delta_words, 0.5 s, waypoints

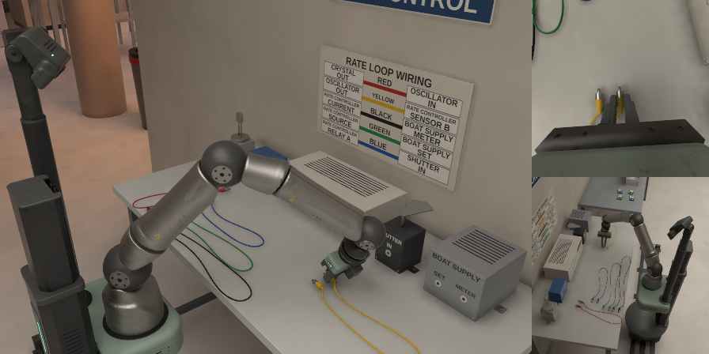R 166 827 1045, -29 87 40, 82 0 57, 12. Base. Camera 846, 0 46 89, 100 0 0

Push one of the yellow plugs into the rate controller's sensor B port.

R left 17 up 69 away 39 cw 11 close 12 B500500500
